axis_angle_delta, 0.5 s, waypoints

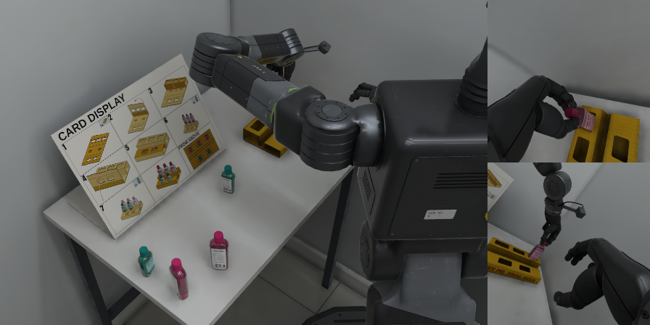R 418 44 172, 55 36 -75, 63 41 66, 60, tips 15 9 124, 24 84 125, 6 84 125, -9 40 66, -21 39 59. L 606 229 135, 5 -3 -100, -100 -7 -4, 14, tips 16 -31 124, 24 -60 125, 7 -61 125, -10 -43 56, -22 -42 51. Base. Camera -649 392 1074, 70 -2 -71, -3 -100 0

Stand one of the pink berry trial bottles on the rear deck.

right position: 0.0 0.0 0.0; rotation: 0.06 -1.00 0.03 0.1; gripper: 5.9; thumb: 0.0 0.0 0.0; index: 0.0 0.0 0.0; middle: 0.0 0.0 0.0; ring: 0.0 0.0 0.0; little: 0.0 -0.1 -0.1
left position: 0.0 0.0 -0.8; rotation: -0.50 0.67 -0.55 0.1; gripper: 1.9; thumb: 0.0 0.2 0.0; index: 0.0 -0.3 0.0; middle: 0.0 -0.2 0.0; ring: 0.0 0.0 0.0; little: 0.0 0.0 0.0
base: 0.0 0.0 0.0
